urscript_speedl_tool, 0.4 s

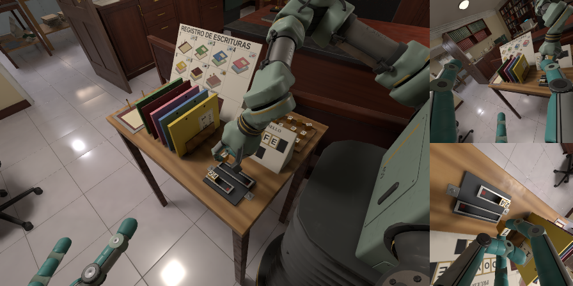R -4 452 365, -36 91 20, -66 -40 64, 27, tips 0 28 103, 16 8 148, -16 9 148. L -206 237 97, 6 7 100, 100 3 -7, 142, tips 0 82 147, 71 -41 147, -71 -41 147. Camera 1411, -6 73 68, 100 8 0

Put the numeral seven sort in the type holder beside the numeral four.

speedl(in_tool([0.042, -0.044, 0.082, 0.01, -0.01, 0.03]), a=5) # right
rq_move(234) # right
set_thumb([0.000, 0.000, 0.000]) # right
set_index([0.000, 0.000, 0.000]) # right
set_middle([0.000, 0.000, 0.000]) # right
speedl(in_tool([0.000, 0.000, 0.000, 0.00, 0.00, 0.00]), a=5) # left
rq_move(0) # left
set_thumb([0.000, 0.000, 0.000]) # left
set_index([0.000, 0.000, 0.000]) # left
set_middle([0.000, 0.000, 0.000]) # left
